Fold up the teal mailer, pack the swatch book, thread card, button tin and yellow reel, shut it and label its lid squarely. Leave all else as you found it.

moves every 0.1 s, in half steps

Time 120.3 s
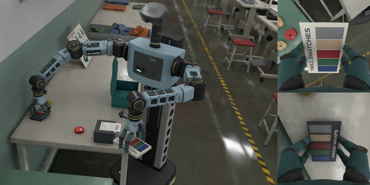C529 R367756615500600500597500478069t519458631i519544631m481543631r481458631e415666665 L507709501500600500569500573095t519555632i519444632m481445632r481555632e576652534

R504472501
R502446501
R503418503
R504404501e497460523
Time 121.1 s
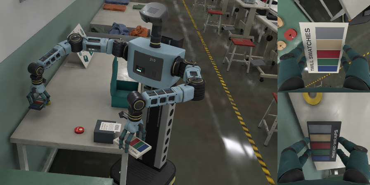C529 R367736615500600500597500478069t519458631i519544631m481543631r481458631e414657671 L507709501500600500569500573095t519555632i519444632m481445632r481555632e576652534

hold
hold
Lt500485502r500480502
B495500494
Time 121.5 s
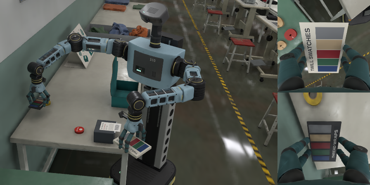C529 R367735615500600500597500478069t519458631i519544631m481543631r481458631e414657671 L507709501500600500569500572095t519555632i519444632m481445632r481555632e576652534

B487500484
B477499472
B467499461
B458500451
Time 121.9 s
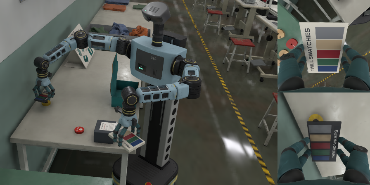C529 R370735641500600500595500469069t519458631i519544631m481543631r481458631e421656689 L499709514500600500575500566095t519555632i519444632m481445632r481555632e573652539

B451501442
B446501435
B441501429
B437501424
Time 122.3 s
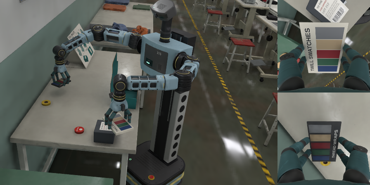C529 R386735695500600500587500450069t519458631i519544631m481543631r481458631e445657729 L487709544500600500587500549095t519555632i519444632m481444632r481555632e565652554

B435502421
B434502421
B435502422
B437501424
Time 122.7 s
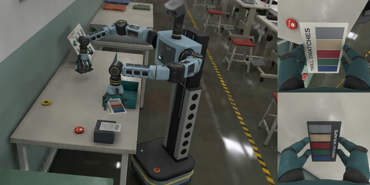C529 R419735752500600500573500431069t519458631i519544631m481543631r481458631e483657772 L482709582500600500596500528095t519555632i519444632m481445632r481555632e559652573

B441501429
B446501435
B453501443
B460500452
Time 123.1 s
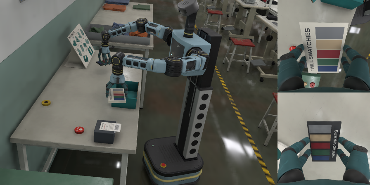C529 R454735791500600500559500419069t519458631i519544631m481543631r481458631e522657799 L484709613500600500600500509095t519555632i519444632m481445632r481555632e557652590

B469500462
B478500472
B487500484
R500498497
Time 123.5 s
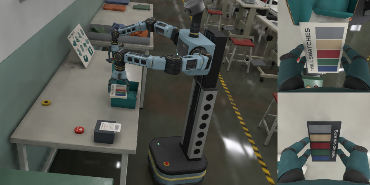C529 R469735804500600500553500415069t519458631i519544631m481543631r481458631e541657809 L486709624500600500600500502095t519555632i519444632m481444632r481555632e558652598

hold
L501500498
hold
hold
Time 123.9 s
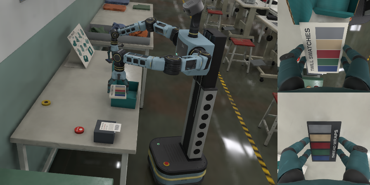C529 R468735803500600500553500415069t519458631i519544631m481543631r481458631e541657809 L485709623500600500600500502095t519555632i519444632m481444632r481555632e558652598

hold
hold
hold
R520494470500488500500 L505468507
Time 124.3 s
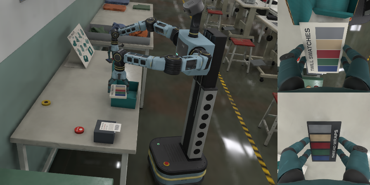C529 R468735803500600500553500415069t519458631i519544631m481543631r481458631e542657809 L485709624500600500600500502095t519555632i519444632m481444632r481555632e558652598

R539490439500476500500 L512432517
R560484404500464500500 L516394531
R573480382500456500500 L518380541500502500500
R579480368500452500500 L520388560500504500500
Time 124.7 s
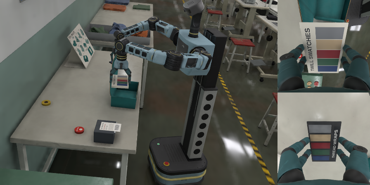C529 R478733787500600501570501429069t519458631i519544631m481543631r481458631e546655813 L487692629500600500600500502095t519555632i519444632m481445632r481555632e558646599

R581480362500448500500 L522410580
R580480361498448499500e492488494 L529444606500506500500
R581480362498448499500e483484486 L534468626500506500500
R583480364498448499500e472482477 L538488640501508498500
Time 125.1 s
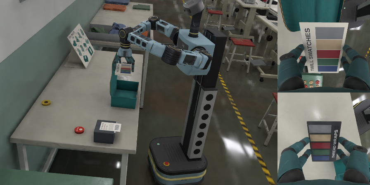C529 R490730766499600501587501450069t519458631i519544631m481543631r481458631e547654813 L491682645500600499600500499095t519555632i519444632m481444632r481555632e555640605

R583482364498448499500e461480466 L540498644503508500500
R580482367500450497500 L538516634502508501500
R575482373500452497500 L536538617502506501500
R563484394498460499500 L526568591
